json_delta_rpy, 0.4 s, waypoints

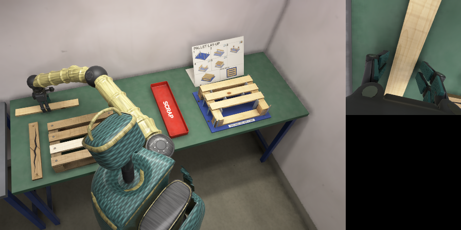R 983 -212 30, -1 -1 -100, -79 61 0, 77. Base. Camera -277 296 1568, 29 -51 -81, -81 -58 7

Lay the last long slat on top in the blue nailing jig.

{"arm": {"position": {"x": -0.3, "y": -0.3, "z": -8.9}, "rotation": {"roll": 0.0, "pitch": -0.2, "yaw": 0.0}}}
